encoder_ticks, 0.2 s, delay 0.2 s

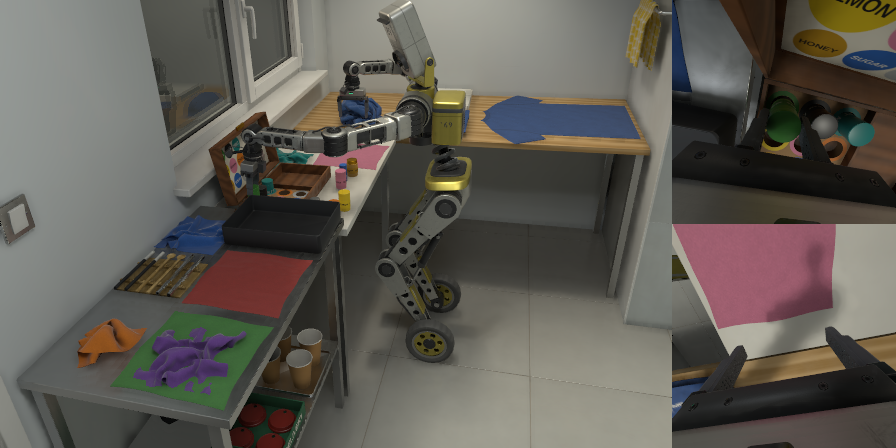R joints 98 72 -90 114 96 -96 -48, 386 -320 142, 0 0 -100, 100 0 0, 110. L joints 88 48 -84 53 86 -85 5, 578 427 102, 13 0 -99, 0 -100 0, 41. Torso joints 348. Base. Camera -242 2148 959, 25 -84 -48, -96 -26 -5
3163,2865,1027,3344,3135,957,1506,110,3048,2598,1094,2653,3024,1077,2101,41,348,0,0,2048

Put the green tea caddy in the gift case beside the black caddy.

3160,2866,1025,3345,3132,961,1506,110,3045,2590,1074,2635,3037,1095,2093,32,351,0,0,2048
